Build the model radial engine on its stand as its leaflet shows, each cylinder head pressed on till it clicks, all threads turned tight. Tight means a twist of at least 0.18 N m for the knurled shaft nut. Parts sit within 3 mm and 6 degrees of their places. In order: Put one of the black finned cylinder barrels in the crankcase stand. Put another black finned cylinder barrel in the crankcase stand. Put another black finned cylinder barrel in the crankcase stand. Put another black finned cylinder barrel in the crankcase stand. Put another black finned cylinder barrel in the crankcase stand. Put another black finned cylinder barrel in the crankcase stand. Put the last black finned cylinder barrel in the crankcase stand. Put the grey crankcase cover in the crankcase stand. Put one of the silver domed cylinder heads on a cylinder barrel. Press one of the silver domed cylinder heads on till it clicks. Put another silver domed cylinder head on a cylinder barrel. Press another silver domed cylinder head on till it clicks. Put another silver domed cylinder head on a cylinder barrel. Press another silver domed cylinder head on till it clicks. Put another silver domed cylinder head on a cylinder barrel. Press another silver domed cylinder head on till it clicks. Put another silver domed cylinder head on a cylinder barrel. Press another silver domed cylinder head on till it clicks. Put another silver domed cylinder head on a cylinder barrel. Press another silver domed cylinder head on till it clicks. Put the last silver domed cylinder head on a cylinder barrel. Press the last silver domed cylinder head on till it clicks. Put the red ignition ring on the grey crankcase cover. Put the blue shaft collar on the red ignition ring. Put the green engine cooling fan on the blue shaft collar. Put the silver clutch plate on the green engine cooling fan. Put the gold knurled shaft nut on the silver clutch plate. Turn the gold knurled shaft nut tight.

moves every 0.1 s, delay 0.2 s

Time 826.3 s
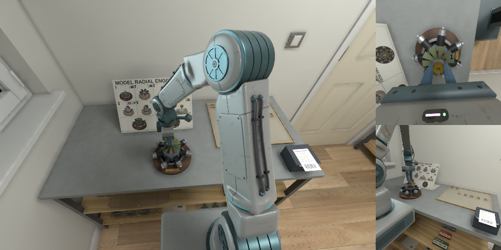C547 R482655370499600499489499401026e522533323 E495548

R502499499500520499500
hold
hold
R501500500500500500500
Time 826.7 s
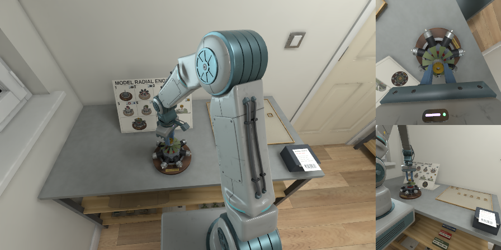C547 R481655370499600499453499412026e520532322 E495548

hold
hold
hold
R500500500500500500500
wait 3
R500500500500500500510
hold
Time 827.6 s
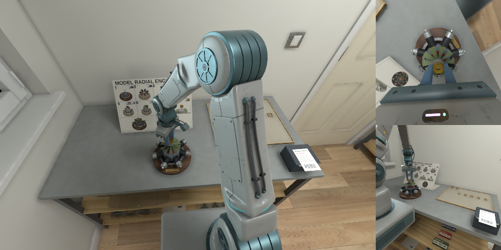C547 R481655371499600499453499412026e519533322 E495548

R500500500500499500500
R501500499500484499500
R502499499500462499500
R501499499500448500500
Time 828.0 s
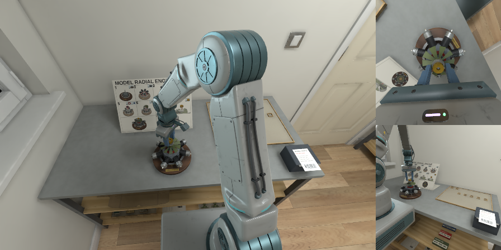C547 R481656371499600499453499412036e519533322 E495548

R501500500500445500500e517504510
R501500500500445500500
R501500500499445500500
R500500500499445500500
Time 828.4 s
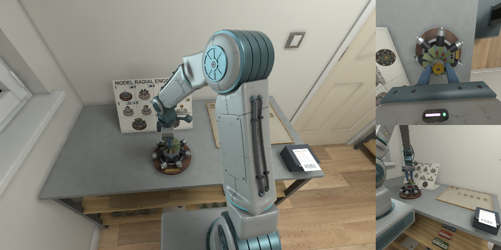C547 R482655370499600499515500401036e524533324 E495548

R500500501500444500500e516507512
R500500500500444500500
R501500500500445499500
R500501500500445499500e517510512
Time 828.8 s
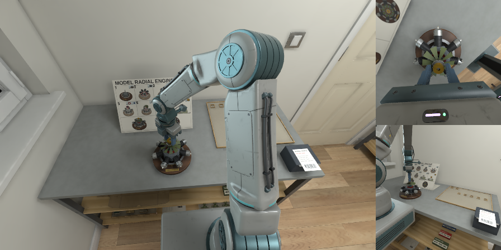C547 R482655370499600499586500449036e532536329 E495548

R500501500499445500500
R501500501499445500500
R500500501500444500500e518512512
R499500500500444500500
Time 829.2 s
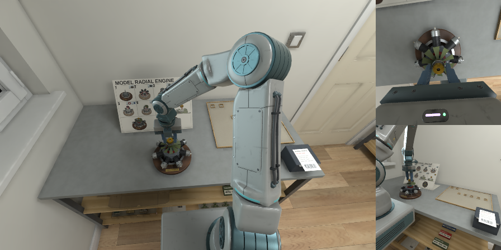C547 R482655370500600499599500516036e538539333 E495548

R500500500499445499500
R501500500500445499500e518515513
R500501500500445500500
R501501500499445500500
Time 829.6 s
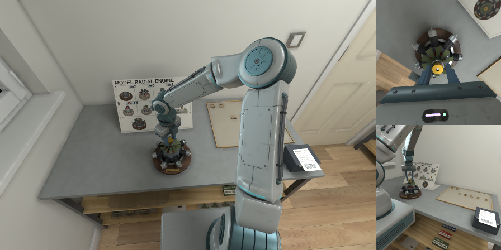C547 R482655370500600499558501581036e545544338 E495548

R500500500499444499500e516518513
R499500500500444499500
R500500501500445500500
R500500500499445500500e515520511
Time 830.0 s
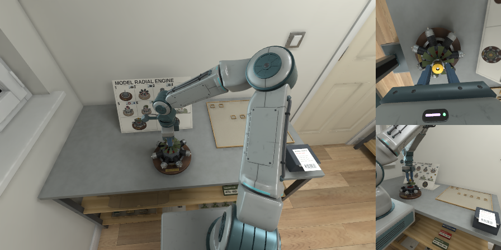C547 R482655370500600499483501598036e552551343 E495548

R500500500499445499500
R500500500500445499500e513521511
R500500500500445500500
R500500500500460500500
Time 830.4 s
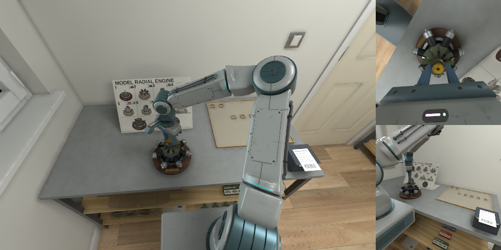C547 R482655370500600499418500557036e558559348 E495548

R500501500500481500500
hold
R500500500500500500483
hold
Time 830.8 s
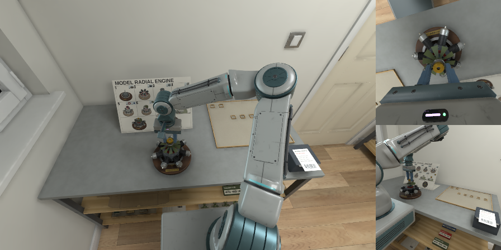C547 R482655370500600500400500505036e561564350 E495548

hold
hold
R501500500500501500500
R501500500500516500490
R501500500500537500500e494489495
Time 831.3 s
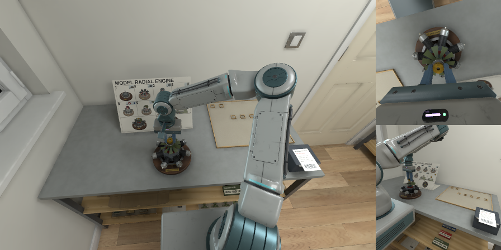C547 R482655370499600500400499505027e561564351 E495548

R500500500500551500500
R500500500500555501500
R500500500501556501500e488480489
R500500500501556500500
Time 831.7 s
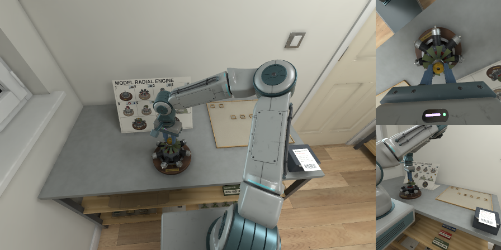C547 R482655370500600499411500546026e558561349 E495548

R499500500501556500500
R499500501501555500500e485482488
R499500501501555500500
R499499501502555500500
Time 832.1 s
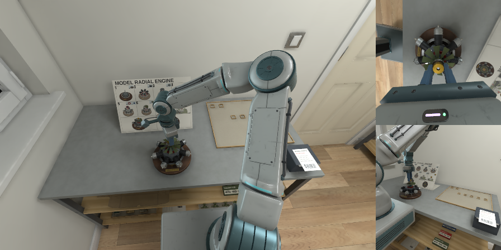C547 R482656370500600499481501598026e551551343 E495548

R499499501502556500500e483483488
R499499502502556500500
R499499502501556501500
R499499502501555500500
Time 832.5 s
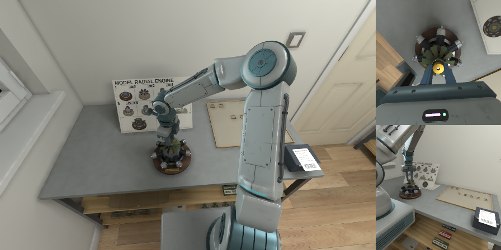C547 R482655370500600499547501588026e546545339 E495548

R499499502501555500500
R500499502502556500500e483489487
R500499502502556500500
R500499502501556500500
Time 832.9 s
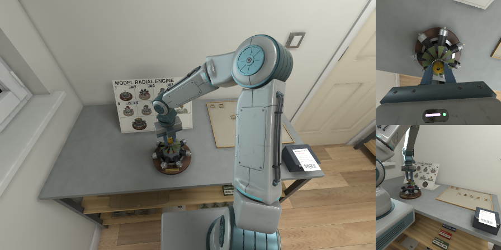C547 R482656370500600498598501519026e537539333 E495548

R500499502501555500500
R501499502501555500500
R501499502501556500500e485493490
R501499501501556500500
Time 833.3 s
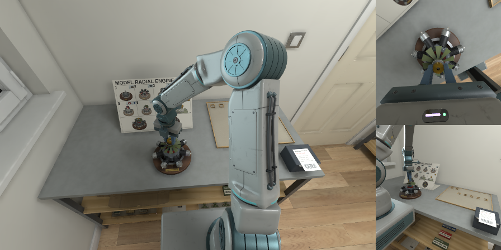C547 R481656370500600499587500451026e532536330 E495548

R501499501501556500500
R501499501501556500500
R502499500501555499500
R502498500500554499500e487496490
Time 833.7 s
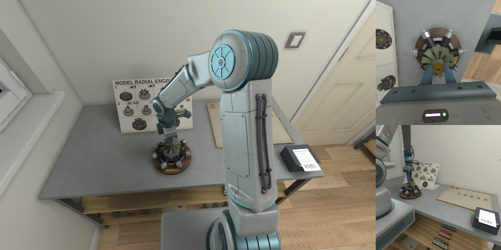C547 R481656370499600499517499401026e524534324 E495548

R502498500500540499500
R502498499500519500500
hold
hold
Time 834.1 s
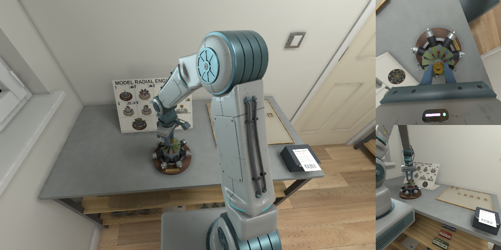C547 R481656370499600499454499411026e520533322 E495548

R501500500500500500500
hold
hold
hold
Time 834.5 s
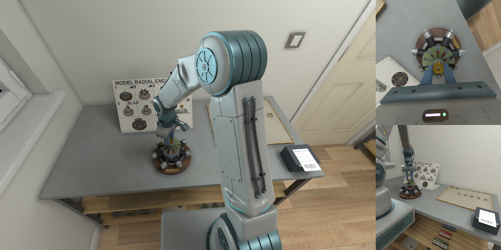C547 R481656371499600499452499412026e519533322 E495548

R500500500500500500500
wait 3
R500500500500499500510
hold
R500500500500500500500
hold
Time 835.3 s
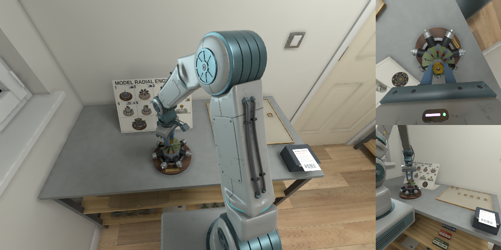C547 R481656371499600499453499412036e519533322 E495548

R500500500500498500500
R501499499500481499500
R502499499500460499500
R502499499500448499500
R501500500500445500500e517504510
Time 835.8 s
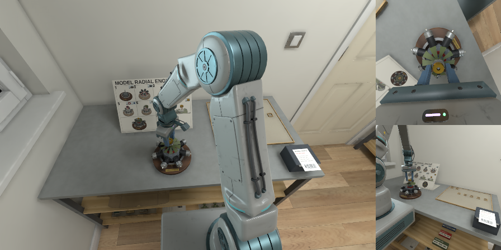C547 R481656370499600499468499405036e521533323 E495548

R500500500499445500500
R501500500499444500500
R500500500500444500500
R500500500500445500500e517506511
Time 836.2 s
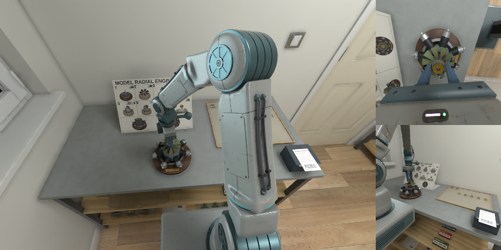C547 R482656370500600499535499406036e526534326 E495548

R500500500500445500500
R501500501499445500500
R500500500499444499500e518510513
R500500500500444499500
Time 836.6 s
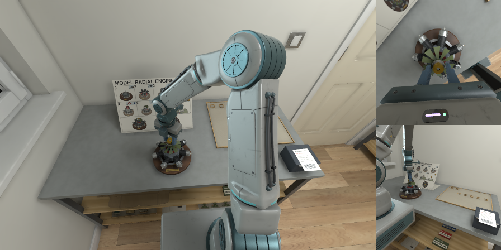C547 R482656370499600499595500469036e534537331 E495548

R501501501500445500500
R501501500500445500500e519513513
R500500500499445500500
R500500500499445500500
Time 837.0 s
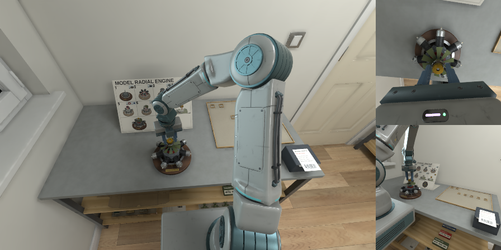C547 R482656370500600499593500537036e539540334 E495548

R500500501500445499500e517515512
R500500500500444499500
R500500500500444499500
R500500500499445500500e516518513
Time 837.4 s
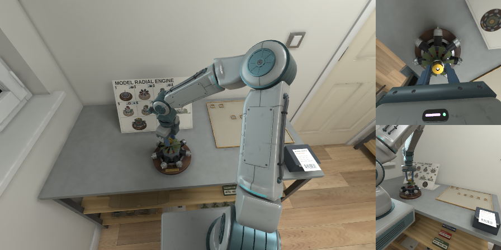C547 R482655370500600499539501592036e547546340 E495548

R500501500499445500500
R500501501499445500500e516520512
R500500500500444499500
R500500500500444499500e513520510
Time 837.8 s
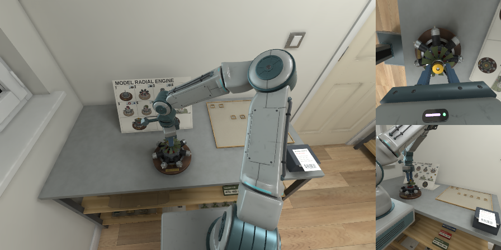C547 R482656370500600499462501593036e554553345 E495548

R500500500500445500500
R500500500499446500500e512521510
R500500500500462500500
R500501500500483500500
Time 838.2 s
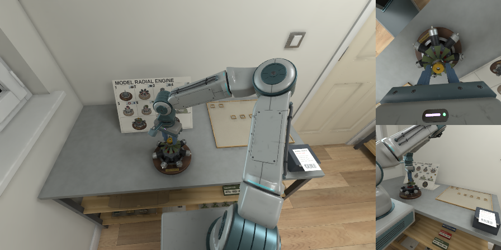C547 R482655370500600499407500538036e559561349 E495548

R500500500
R500500500500500500483
R500500500500501500500
hold
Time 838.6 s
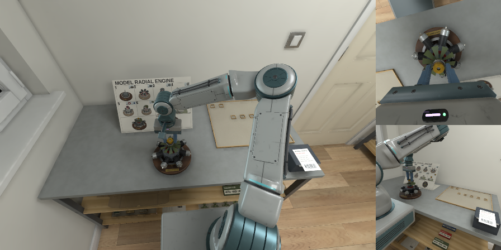C547 R482655370499600499400499504031e561565351 E495548

hold
R501500500500502500500
R501500500500518500490
R501500500500539500500e492487494
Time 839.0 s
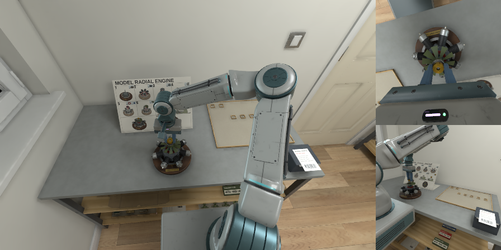C547 R482655370499600500400499505027e561565351 E495548

R500500500500552500500
R500500500501555500500e488481491
R500500500501555500500
R499500500501556501500
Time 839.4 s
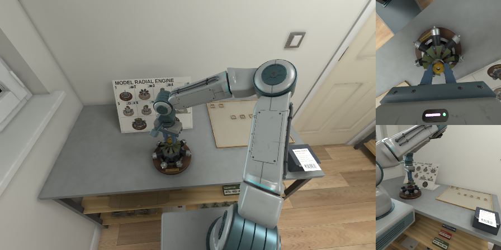C547 R482655370500600499412500548027e558560349 E495548

R499500500501556501500e486482489
R499500500501555501500
R499500501501555500500
R499500501501556500500
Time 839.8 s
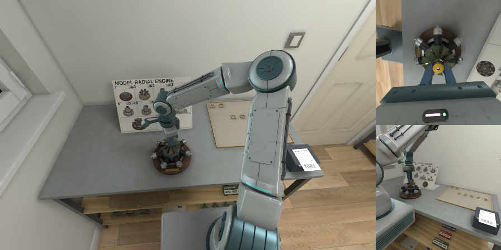C547 R482656370500600499482501598027e551551343 E495548

R499500502501556500500e483484488
R499500502502555500500
R499500502502555500500
R499500502502556500500e482487487
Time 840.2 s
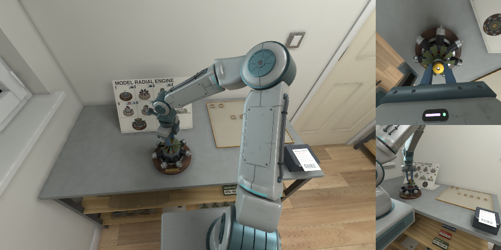C547 R482656370500600498558502582027e544544338 E495548

R499500502501556500500
R500499502501556500500
R500499503501555500500
R500499502501555500500e483490489
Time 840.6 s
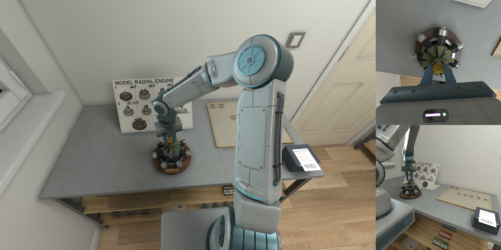C547 R482656370500600498597501526027e539540335 E495548

R500499502501556500500
R501499502501556500500
R501499502501556499500
R501499502501556499500e484494489
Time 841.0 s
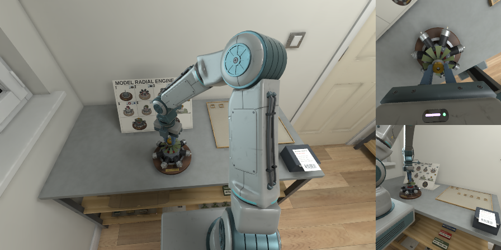C547 R481656370499600498581500441027e530536329 E495548

R502499501501556499500
R502499501501555500500
R502499500501555500500
R502499500500554499500
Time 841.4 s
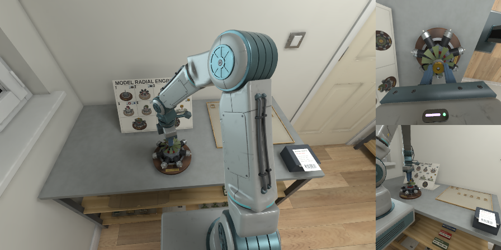C547 R481656370499600499515499401027e524534325 E495548

R502499500500538499500
R502499499500517499500
Re502500500
hold
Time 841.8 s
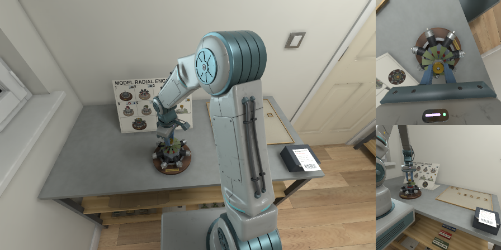C547 R481656370499600499454499411027e519533322 E495548

hold
R500500500500500500500
hold
hold
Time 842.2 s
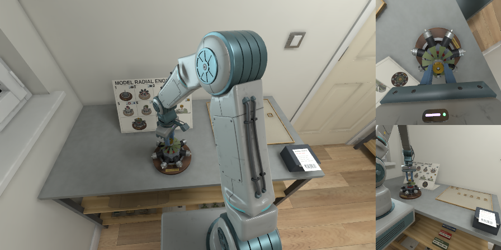C547 R481656370499600499453499412027e520533322 E495548

hold
R501500499500499500510
R501500499500500500509
R500499500500500500500
R500499500500485499500
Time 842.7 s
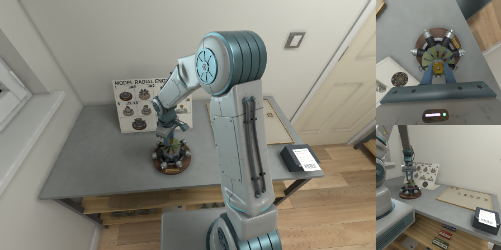C547 R481656370499600499453499412037e520533322 E495548

R501499499500463499500
R502500500500449500500
R501500500500444500500e517504510
R501500500500444500500
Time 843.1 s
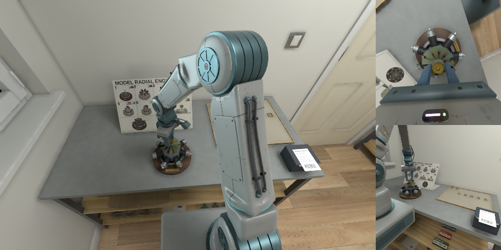C547 R482656370500600499474499403036e521533323 E495548

R501500500500444500500
R500500500499444500500
R500500500499443500500e518508512
R500501500500443500500
